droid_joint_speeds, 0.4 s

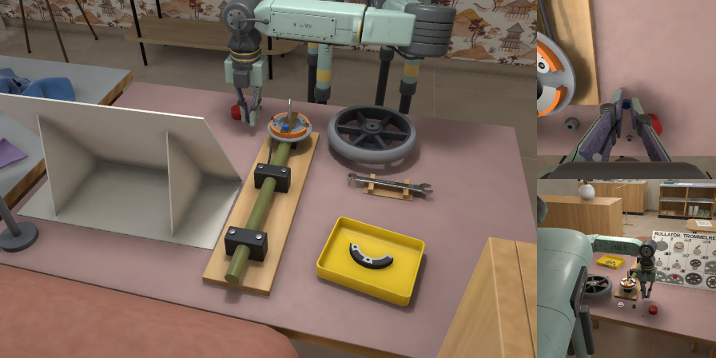R joints 0 105 84 109 74 91 89, 478 -385 848, 0 0 -100, -33 -94 0, 11. Torso joints 565. Base. Camera 1403 -389 1459, -75 4 -66, 7 100 -3

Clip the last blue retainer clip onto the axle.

[-0.33, 0.14, -0.34, 0.01, -0.25, 0.24, 0.20, 1.00, 0.000, 0.000, 0.000, 0.000]
